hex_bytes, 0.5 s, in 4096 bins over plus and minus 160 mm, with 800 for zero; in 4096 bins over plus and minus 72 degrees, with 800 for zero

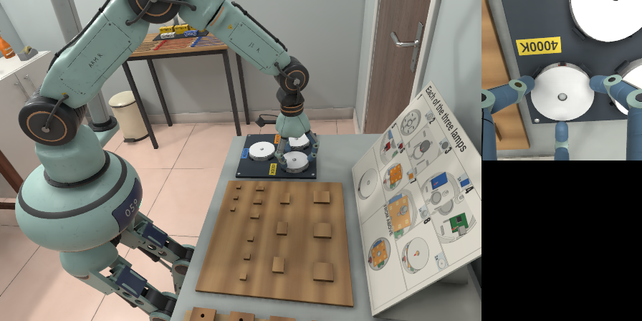R 74 576 734, -1 100 0, 70 1 71, 74, tips 0 -44 147, 39 22 146, -40 23 147. Base. Camera 617, -9 61 79, 99 14 0

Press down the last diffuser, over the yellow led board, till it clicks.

7FD8057C9800800800A3880084F7F17BC7DA7F084C7D47ED800800800
